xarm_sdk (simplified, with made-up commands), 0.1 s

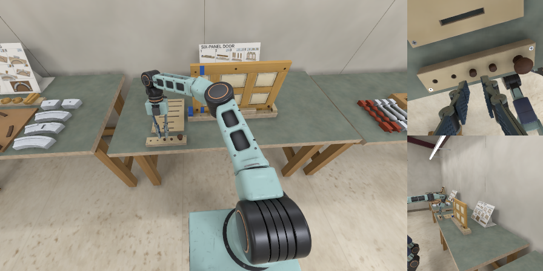R 521 305 76, -35 0 -94, -1 -100 0, 24. Base. Camera -6 129 729, 61 -5 -79, -8 -100 0
arm.set_servo_cartesian([521.1, 305.0, 75.8, 179.8, 20.2, -0.4])
arm.set_gripper_position(146)
base.move(0.0, 0.0, 0.0)

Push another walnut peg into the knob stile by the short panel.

arm.set_servo_cartesian([522.1, 304.9, 67.8, 179.8, 20.2, -0.4])
base.move(0.1, 0.1, 0.0)
